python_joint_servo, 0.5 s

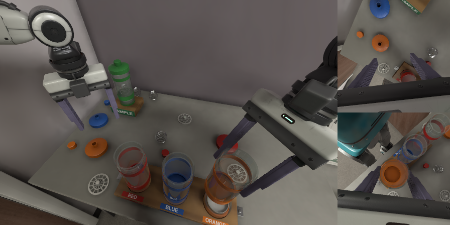R joints 92 59 -74 131 119 -84 -43, 283 -126 210, -18 38 -91, 89 45 1, 74. L joints 126 47 -123 106 112 -79 80, 440 240 178, -1 0 -100, 50 -87 0, 96. Torso joints 392. Base. Head 3 45. Camera 150 4 513, 70 4 -71, 5 -100 0
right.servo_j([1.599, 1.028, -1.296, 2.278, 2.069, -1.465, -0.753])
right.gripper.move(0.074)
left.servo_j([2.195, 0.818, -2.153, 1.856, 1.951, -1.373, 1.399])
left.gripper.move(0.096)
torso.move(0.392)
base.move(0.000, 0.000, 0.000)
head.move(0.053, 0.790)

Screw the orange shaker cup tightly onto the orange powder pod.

right.servo_j([1.541, 1.059, -1.313, 2.339, 2.030, -1.439, -0.796])
right.gripper.move(0.063)
left.servo_j([2.197, 0.818, -2.153, 1.857, 1.950, -1.374, 1.401])
